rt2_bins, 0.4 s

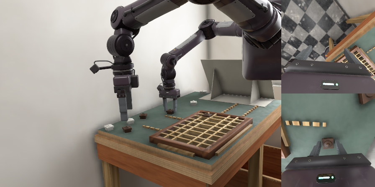R 521 -253 49, 0 0 -100, 98 -22 0, 49. L 477 373 236, 0 0 -100, 31 -95 0, 110. Base. Camera 128 1055 462, 39 -89 -22, -92 -38 -8

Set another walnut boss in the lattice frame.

0 128 128 128 128 129 128 235 128 128 128 128 128 128 0 128 128 128
